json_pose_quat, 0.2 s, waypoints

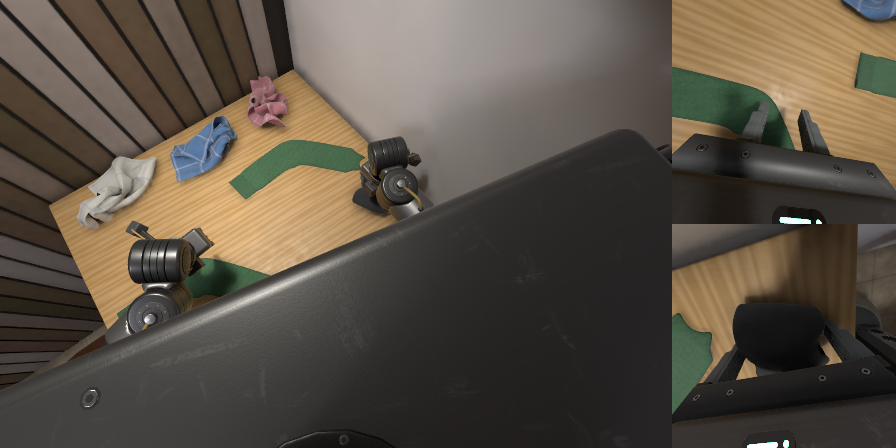R 406 -287 836, 4 -6 -100, -97 -24 -2, 105. L 419 194 916, 42 4 -91, 29 -95 9, 42. Base. Head -24 68. Camera 102 -23 1572, 34 -15 -93, -41 -91 0
{"right": {"position": [0.406, -0.287, 0.836], "rotation": [0.012, 0.787, -0.616, 0.034], "gripper": 0.105}, "left": {"position": [0.419, 0.194, 0.916], "rotation": [0.012, 0.964, 0.154, 0.216], "gripper": 0.042}, "base": [0.000, 0.000, 0.000], "head": [-0.418, 1.185]}

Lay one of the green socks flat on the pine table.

{"right": {"position": [0.412, -0.284, 0.891], "rotation": [-0.021, 0.811, -0.580, 0.071], "gripper": 0.102}, "left": {"position": [0.457, 0.156, 0.906]}, "base": [0.000, 0.000, -0.001]}
